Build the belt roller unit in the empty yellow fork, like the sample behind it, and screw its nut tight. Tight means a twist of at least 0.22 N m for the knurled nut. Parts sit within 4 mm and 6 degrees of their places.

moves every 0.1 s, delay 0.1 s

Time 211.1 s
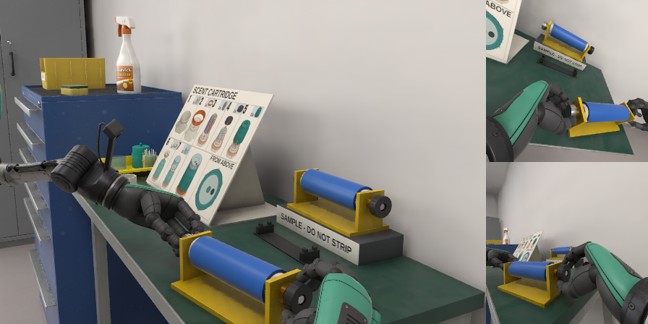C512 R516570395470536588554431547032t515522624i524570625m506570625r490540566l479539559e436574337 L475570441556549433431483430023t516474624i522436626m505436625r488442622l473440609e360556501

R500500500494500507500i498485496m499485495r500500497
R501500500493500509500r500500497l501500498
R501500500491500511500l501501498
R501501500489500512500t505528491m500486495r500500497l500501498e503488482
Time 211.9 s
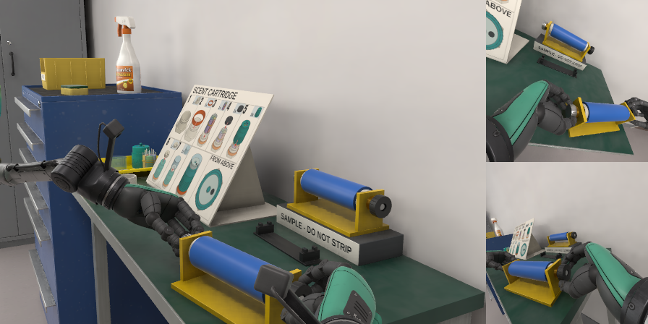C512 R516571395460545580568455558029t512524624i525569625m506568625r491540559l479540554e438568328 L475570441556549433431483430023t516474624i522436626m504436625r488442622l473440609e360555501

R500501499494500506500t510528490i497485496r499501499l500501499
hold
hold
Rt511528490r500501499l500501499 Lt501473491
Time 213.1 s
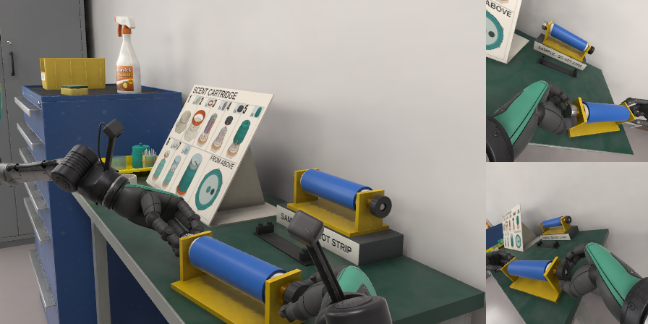C512 R516571395449550570575487564028t512525624i525570625m506567625r490543556l478542551e443561322 L475570441556549433431482430023t517474624i522436626m505437625r488442622l473440609e360555501

Rt512528490i497482495m499492497
hold
hold
hold
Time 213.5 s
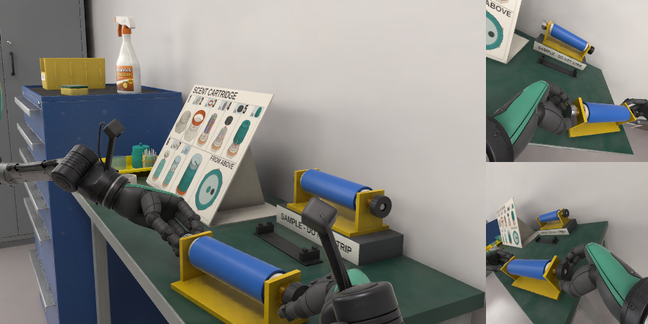C512 R516572395445550567576496565027t513525624i524570625m505565624r490543556l478542551e445559320 L475570441556549433431482430022t517474624i522436626m505437625r488442622l473440609e360555501

Rt507515496i499491498m500496499 Lt500486497i498512497m500503499
Rt500501500i501500500m501500500 Lt499500500i500500501m500500501
Rt500499500i500501500m500501500 Lt500501500i500499500m500499500r500499500l500499500
Rt501499500i500502500m500502500 Lt500501500i501499500m500498500r500498500l500498500
Rt502499500i500502500m500502500 Lt500501500i500498499m500497500r500497500l500497500
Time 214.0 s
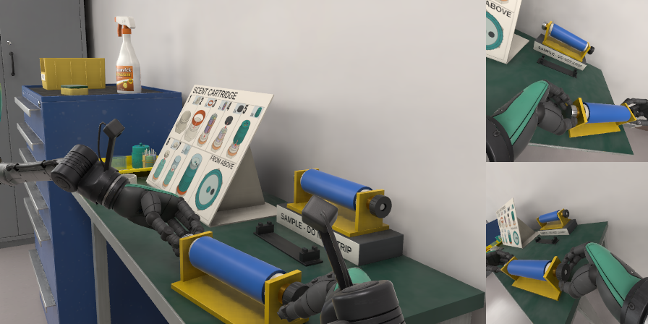C512 R516572395445550567576496565030t511523624i524571625m506566624r490543556l478542551e445559320 L475570441556549433431483430025t517476625i522434627m504437625r488442622l473440609e360555501

Rt502499500i500503500m500502500 Lt500502499i500498499m500496500r500496500l500496500
Rt503492500i500508500m500510500r500498504l500499503 Lt499507499i499490499m500491500r500492500l500488500
Rt504487500i500511500m501516500r500499504 Lt499511500i499486499m500487500r500481500l501486501
Ri500508500m501513501r500498507l501498506 Lt499511500i499487499m500486500l500484500
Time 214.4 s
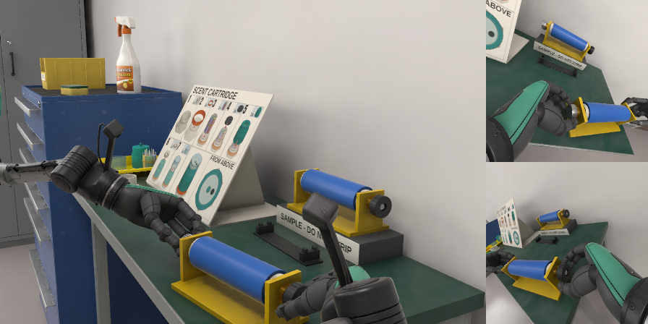C512 R516571395445550567575496565035t512521624i524573625m505569624r490543556l478542551e445559320 L475570441556549433431483430030t517478624i522432626m504434625r488439622l473437609e360555501

Rt501495500i500503500m501506501 Lt499506500i500493500r500487500l500487499
Rt500501500r500500504l500500503 Lt499502500r500493500l499492499
Rm500499500r500500502l500500502 Li500499500
Rr500500502l500500502
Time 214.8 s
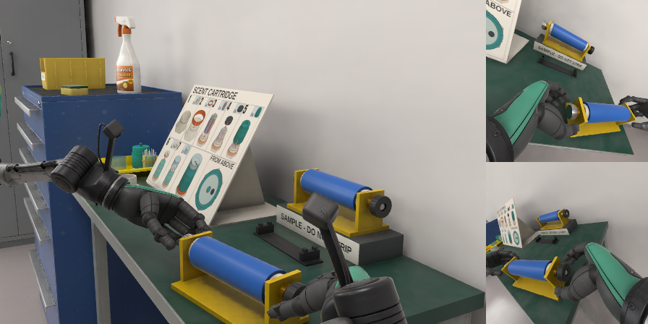C512 R516571395445550567575496566057t515510624i524582625m506582625r490541563l479540557e445558320 L475570441556549433431483430055t515488624i521418625m504419625r488419622l473417609e360555501

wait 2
Rr500499501
hold
Rl500499501
hold
R500499499 L499499501
R502499497 L497499504
R504498495 L494498507
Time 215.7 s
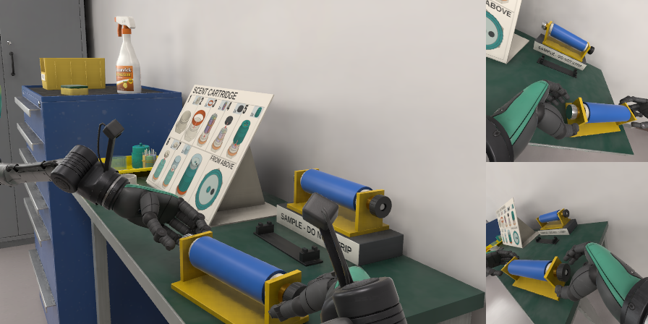C512 R516571395445550567575496566055t515512624i524582625m506582625r490540566l478539560e445558320 L475570441556549433431483430055t515488624i521418625m504418625r488417622l472416609e360555501

R507494492 L491494511
R510488488 L488487514
R513480484 L486479517
R515473481 L485471517e486481517
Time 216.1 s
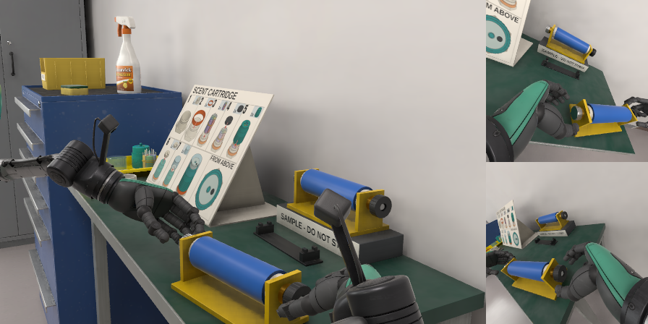C512 R518569391445550567575496565055t515512624i524582625m506582625r490540566l478539560e447557320 L472567445556549433431483430055t515488624i521418625m504418625r488417622l472416609e356553504

R516468481 L486467517e488478517
R514467483 L487467515e489479515
R511471487 L490473512e491484511
R508479490 L493480509e494488508
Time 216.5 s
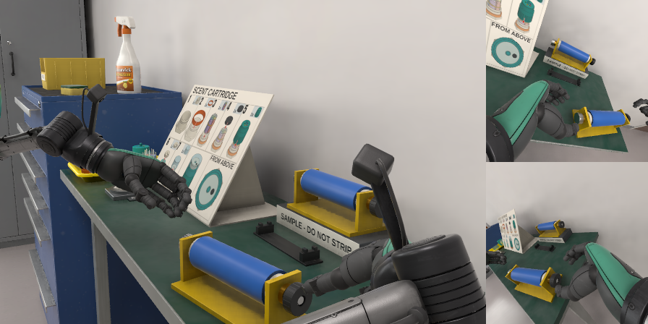C512 R525557384445550567575496566055t515512624i524582625m506582625r490540566l478539560e453552318 L466555452556549433431483430055t515488624i521418625m504418625r488417622l472416609e351546510

R505488494 L496488505e496493505
Le498497502
hold
hold
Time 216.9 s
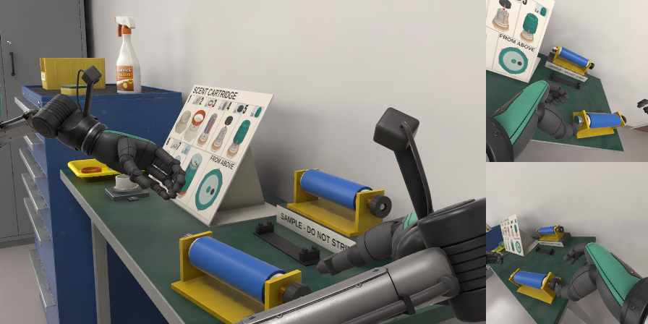C512 R527551381445550567576496565055t515512624i524582625m506582625r490540566l478539560e456549318 L464550454556549433431483430055t515488624i521418625m504418625r488417622l472416609e349542512

hold
hold
hold
hold
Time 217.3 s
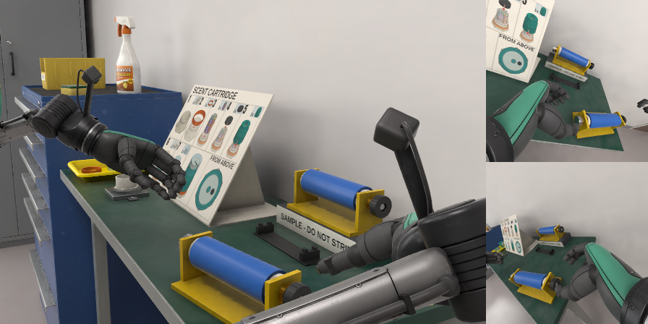C512 R527551381445550567575496566055t515512624i524582625m506582625r490540566l478539560e456549318 L464550454556549433431483430055t515488624i521418625m504418625r488417622l472416609e349542512

hold
hold
hold
hold
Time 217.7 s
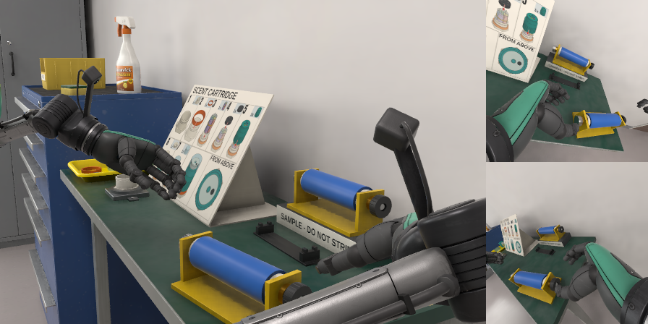C512 R527551381445550567575496566055t515512624i524582625m506582625r490540566l478539560e456549318 L464550454556549433431483430055t515488624i521418625m504418625r488417622l472416609e349542512

done
